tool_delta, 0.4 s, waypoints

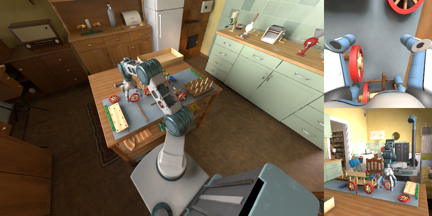R -251 643 662, -5 99 9, 25 -8 96, 140, tips 0 -80 157, 80 0 157, 0 79 158, -80 0 158. Base. Camera 1489, 0 79 62, 100 0 0

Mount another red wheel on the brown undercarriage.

R494495477462538500501i500500500m500500500 B500500500
